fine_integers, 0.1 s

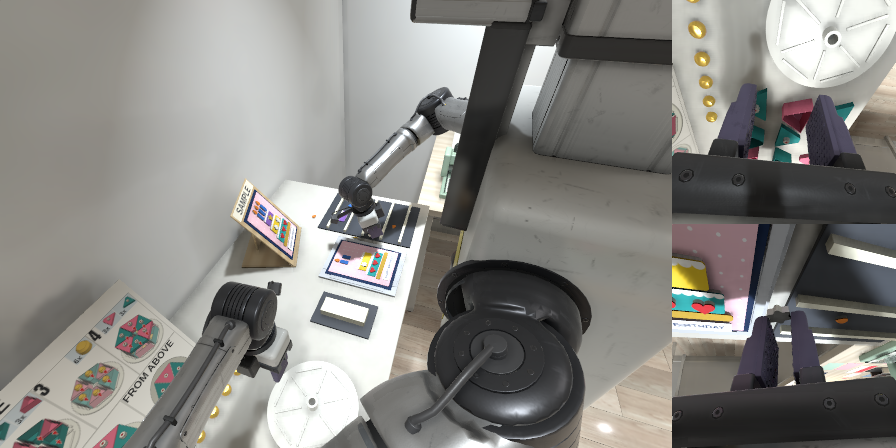R 320 -344 57, -32 -19 -93, 49 -87 1, 15. L 354 193 184, 0 0 -100, -100 -6 0, 44. Base. Camera 111 383 763, 32 -67 -67, -92 -40 -4
31955,-34445,5714,28869,7612,-5575,1513,35389,19264,18362,22893,-21513,-3,4440,0,0,0

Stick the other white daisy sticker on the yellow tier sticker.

31052,-29226,5512,28608,8373,-5622,13,35394,19267,18350,22892,-21511,5,4440,-6,1,0
